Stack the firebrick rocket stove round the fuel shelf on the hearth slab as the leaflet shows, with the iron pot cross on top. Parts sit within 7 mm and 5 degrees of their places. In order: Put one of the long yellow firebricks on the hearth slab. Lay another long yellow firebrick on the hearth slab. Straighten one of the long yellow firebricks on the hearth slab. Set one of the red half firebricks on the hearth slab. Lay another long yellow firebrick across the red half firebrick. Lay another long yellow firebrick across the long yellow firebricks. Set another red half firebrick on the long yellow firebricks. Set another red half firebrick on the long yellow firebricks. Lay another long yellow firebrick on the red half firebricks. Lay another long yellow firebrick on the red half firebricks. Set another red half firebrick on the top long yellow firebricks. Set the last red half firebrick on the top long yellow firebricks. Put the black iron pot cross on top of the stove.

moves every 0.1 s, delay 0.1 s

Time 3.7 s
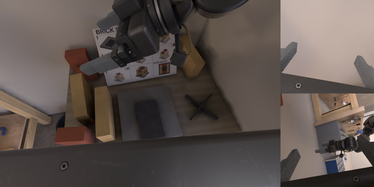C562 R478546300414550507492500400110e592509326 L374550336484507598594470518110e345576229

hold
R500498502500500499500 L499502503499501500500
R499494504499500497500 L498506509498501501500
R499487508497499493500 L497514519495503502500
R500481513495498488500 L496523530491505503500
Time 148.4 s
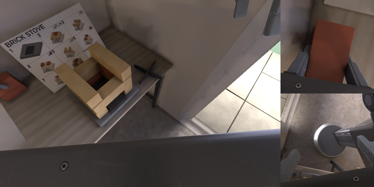C562 R550536303524589461483464408110e571458274 L328642340523593527576501435057e351552274

L500472499
L501457500
L501443499
L502437500
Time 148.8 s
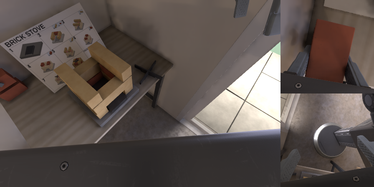C562 R550536303524589461483464408110e571458274 L328634339523593527576500435057e350547272

L503435500
L505437501
L508437501
L512437502
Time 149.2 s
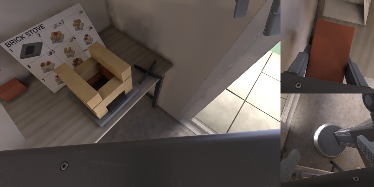C562 R550536303524589461483464408110e571458274 L329607339523593527576500435057e351533270

L519439503e507467499
L525441503e507466496
L534448504e505471492
L542455506e504474489
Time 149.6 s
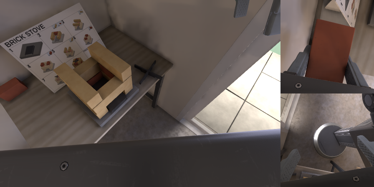C562 R550536303524589461483464408110e571458274 L336585341523593527576500435057e353520268

L551468507500501500500e501484488
L557479507e500491492
L560488508e499497495
L560494508e501498500
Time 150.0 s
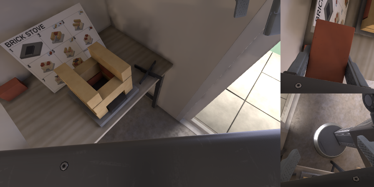C562 R550536303524589461483464408110e571458274 L356575344523594527575500434057e353516265

L560496508e503498505
L560497507e505498510
L561496508e508494514
L561495508e511492517
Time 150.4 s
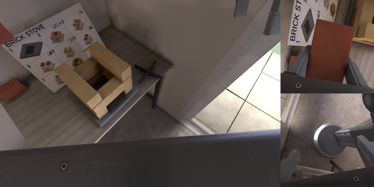C562 R550536303524589461483464408110e571458274 L379575347523594527575500434057e355515269

L562496508e514490521
L562496508e517490524
L561497508e519489525
L560499508e522491528
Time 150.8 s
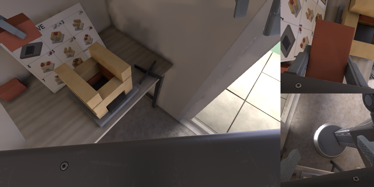C562 R550536303524589461483464408110e571458274 L400575350523594527575500434057e359513275

L559505508e524493530
L557513507
L550526506
L540535505
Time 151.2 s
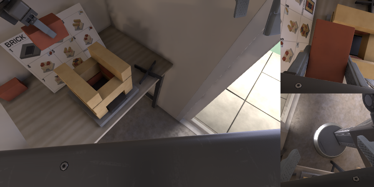C562 R550536303524589461483464408110e571458274 L425579354523594527575500434057e370511290

L526539503500501499500
L513536501
L504527499
L501516499
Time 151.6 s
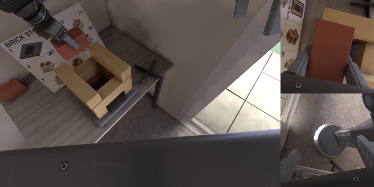C562 R550536303524589461483464408110e571458274 L435595355524594526575500433057e373519297

L500505500
hold
hold
L500497499
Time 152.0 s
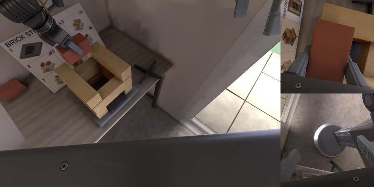C562 R550536303524589461483464408110e571458274 L435598355524594526575500433057e372521298

hold
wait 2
L501496498
hold
hold
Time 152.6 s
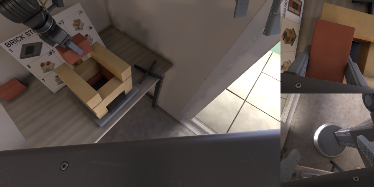C562 R550536303524589461483464408110e571458274 L435598355524593526575500433057e372521298

hold
L500503499
L500511499
L500522499
L500528499
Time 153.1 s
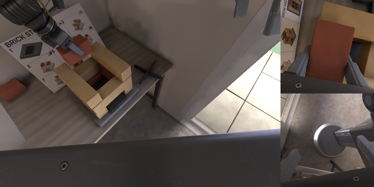C562 R550536303524589461483464408110e571458274 L435602355524593526575500433057e372524299

L500530499
L500526499
L500520498
L500515498
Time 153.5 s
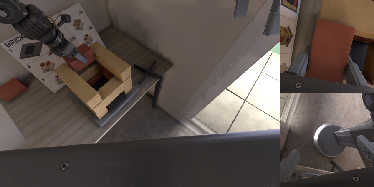C562 R550536303524589461483464408110e571458274 L435614355524593526575500433057e372531301

L500509499
L501507499500500500517
hold
hold
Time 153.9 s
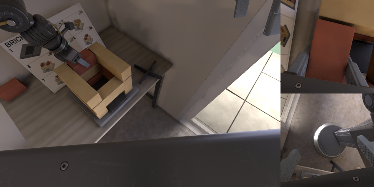C562 R550536303524589461483464408110e571458274 L435618355524593527575500434057e372533302

hold
hold
hold
hold
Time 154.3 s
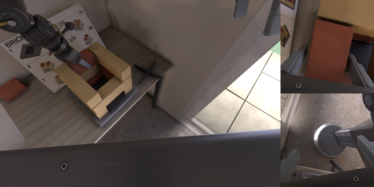C562 R550536303524589461483464408110e571458274 L435618355524593527575500433074e372533302

L500494499
L499486500
L496473500e498481493
L490465498500500500514e495475488
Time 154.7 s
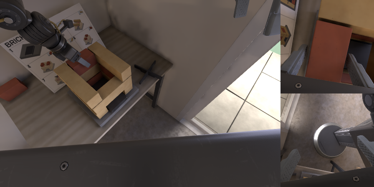C562 R550536303524589461483464408110e570458274 L434613355524593527575500433074e371530300

L476464496e485481479
L461470494e477488471
L449481493500499500500e472495465
L442489492
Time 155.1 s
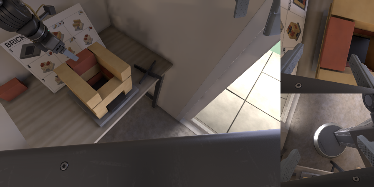C562 R550536303523589461483464408110e570458274 L421601353524593527575500434088e363524290

L440495491
L441498491
L442499492
L441500492
